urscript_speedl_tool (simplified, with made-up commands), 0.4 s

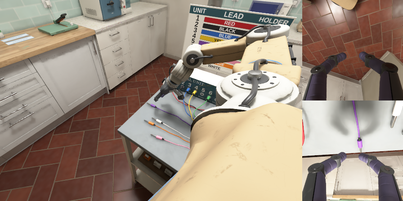R 47 510 551, -32 89 32, -70 0 -71, 24, tips 0 -21 146, 0 20 147. L -421 400 -147, -9 100 0, -8 0 -100, 25, tips 0 21 146, 0 -20 147. Base. Head -55 44. Camera 587, 0 70 72, 100 0 0

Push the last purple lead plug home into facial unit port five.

right: speedl(in_tool([-0.004, 0.048, 0.059, -0.15, -0.01, -0.33]), a=5)
right: rq_move(207)
right: set_thumb([0.000, 0.000, 0.000])
right: set_index([0.000, 0.000, 0.000])
left: speedl(in_tool([0.000, 0.000, 0.000, 0.00, 0.00, 0.00]), a=5)
left: rq_move(204)
left: set_thumb([0.000, 0.000, 0.000])
left: set_index([0.000, 0.000, 0.000])
set_base([0.000, 0.000, 0.000])
set_head([0.00, 0.00])
